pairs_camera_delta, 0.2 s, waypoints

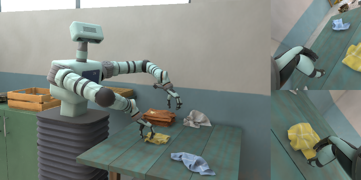R 64 267 1430, -1 99 16, 98 5 -21, 35, tips 13 16 104, 18 63 105, 3 63 105. L 232 106 1533, -3 99 15, -77 -12 63, 40, tips 13 -13 104, 18 -65 105, 3 -65 105. Base. Camera 1324, 3 -99 -16

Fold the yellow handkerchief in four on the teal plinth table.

R: position x=+0 y=+3 z=+1 rotation rx=+0.0 ry=+0.1 rz=-0.1 thumb thumb_x=+0 thumb_y=+0 thumb_z=+0 index index_x=+0 index_y=+0 index_z=+0 middle middle_x=+0 middle_y=+0 middle_z=+0 | L: position x=+0 y=+0 z=+0 rotation rx=+0.1 ry=+0.0 rz=+0.0 grip=-1 thumb thumb_x=+0 thumb_y=+1 thumb_z=+0 index index_x=+0 index_y=+0 index_z=+0 middle middle_x=+0 middle_y=+0 middle_z=+0 | base forward=+0 left=+0 turn_left=+0.0
